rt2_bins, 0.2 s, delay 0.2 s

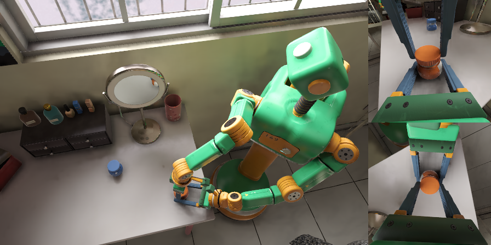R 417 -229 59, 0 -2 -100, 96 27 -1, 49. L 418 -234 12, 29 -89 -36, -95 -31 1, 57. Camera 652 -88 987, -46 -27 -85, -55 84 3

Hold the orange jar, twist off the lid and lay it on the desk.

0 128 128 128 128 128 128 134 128 128 128 128 128 128 111
